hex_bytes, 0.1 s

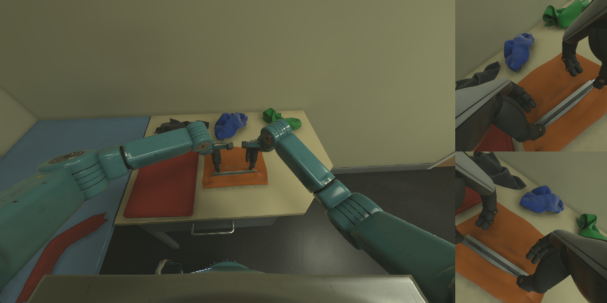R 91 564 387, -16 94 -31, -5 31 95, 36, tips 15 22 124, 21 72 125, 4 72 125. L -39 562 375, 18 94 -29, 5 -31 -95, 35, tips 15 -21 124, 21 -71 125, 4 -72 126. Base. Head 0 52. Camera 1428, 0 78 62, 100 0 0

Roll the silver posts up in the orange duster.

8007DF816800800800A1C80080080080080080080080080080982480A800800800A0E800800800800800800800800800800800800800800
